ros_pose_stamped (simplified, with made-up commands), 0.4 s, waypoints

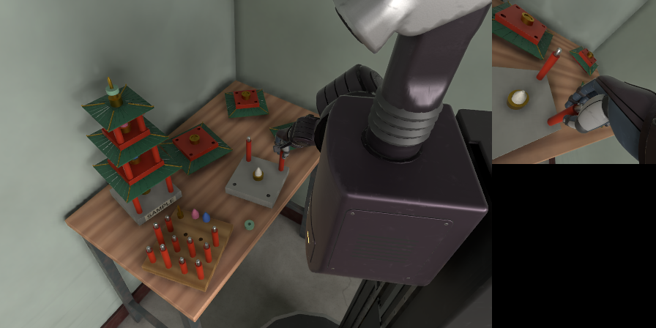R 173 -470 886, 1 -2 -100, 44 -90 2, 9, tips 13 28 104, 21 49 105, 5 50 105, -9 36 47, -18 35 43. Base. Camera 171 329 1703, 10 -67 -74, -99 -14 0
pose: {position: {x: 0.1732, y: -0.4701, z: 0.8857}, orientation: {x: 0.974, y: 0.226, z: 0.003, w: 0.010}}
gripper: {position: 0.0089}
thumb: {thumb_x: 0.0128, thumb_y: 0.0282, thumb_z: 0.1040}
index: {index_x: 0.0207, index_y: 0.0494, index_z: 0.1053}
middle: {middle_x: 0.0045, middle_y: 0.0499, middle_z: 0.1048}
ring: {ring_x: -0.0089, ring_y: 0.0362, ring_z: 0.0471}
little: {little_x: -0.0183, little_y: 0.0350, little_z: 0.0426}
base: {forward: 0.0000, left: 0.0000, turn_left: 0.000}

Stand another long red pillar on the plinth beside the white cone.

pose: {position: {x: 0.1732, y: -0.4704, z: 0.8755}, orientation: {x: 0.974, y: 0.226, z: 0.003, w: 0.009}}
gripper: {position: 0.0000}
thumb: {thumb_x: 0.0146, thumb_y: 0.0411, thumb_z: 0.1000}
index: {index_x: 0.0187, index_y: 0.0406, index_z: 0.1023}
middle: {middle_x: 0.0054, middle_y: 0.0447, middle_z: 0.1028}
ring: {ring_x: -0.0090, ring_y: 0.0364, ring_z: 0.0470}
little: {little_x: -0.0177, little_y: 0.0343, little_z: 0.0433}
base: {forward: -0.0001, left: -0.0001, turn_left: 0.000}
